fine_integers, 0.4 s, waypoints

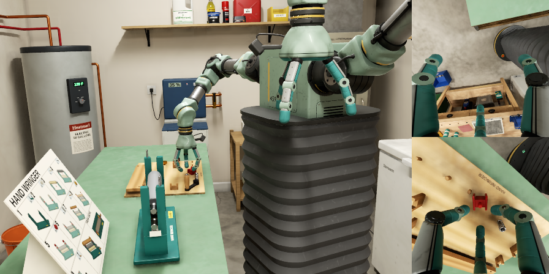R 248 -507 46, 0 0 -100, 26 97 0, 45, tips 0 -31 147, 26 15 146, -26 15 146. L 317 411 427, 0 0 -100, 0 -100 0, 142, tips 0 82 147, 71 -41 147, -71 -41 147. Base. Camera 747 994 539, -36 -91 -22, -93 37 -3
24834,-50703,4617,4121,31125,7,4495,0,-3097,14671,2627,1508,14621,-2618,1499,14635,31732,41059,42670,31405,21,-27,14210,0,8200,14657,7109,-4104,14653,-7110,-4104,14653,0,0,0

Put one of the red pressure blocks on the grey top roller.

24777,-50685,3387,4062,31147,-50,3084,0,-2227,14671,2006,1172,14622,-1971,1161,14637,31697,41072,42676,31401,22,-10,14210,0,8201,14657,7109,-4104,14653,-7110,-4104,14653,7,8,2
